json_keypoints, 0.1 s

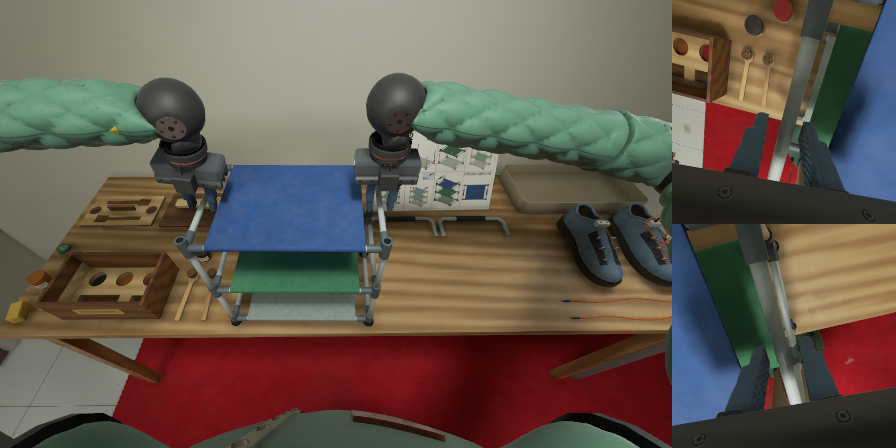R 537 -89 1132, 0 0 -100, -1 -100 0, 30. L 539 272 1132, 5 15 -99, -1 -99 -16, 30. Base. Head 0 50. Camera 136 1 1558, 63 0 -77, 0 -100 0
{"right": {"points": [537.7, -88.1, 1252.3, 537.4, -63.7, 1132.2, 537.1, -113.4, 1132.4]}, "left": {"points": [533.1, 253.4, 1250.6, 538.6, 247.3, 1128.3, 538.9, 296.6, 1136.0]}, "base": [0.0, 0.0, 0.000], "head": [0.000, 0.879]}

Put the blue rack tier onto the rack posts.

{"right": {"points": [536.9, -87.3, 1252.5, 536.6, -59.7, 1132.4, 536.3, -115.8, 1132.6]}, "left": {"points": [533.2, 252.5, 1251.6, 538.6, 246.2, 1129.3, 538.9, 295.6, 1137.0]}, "head": [-0.002, 0.879]}
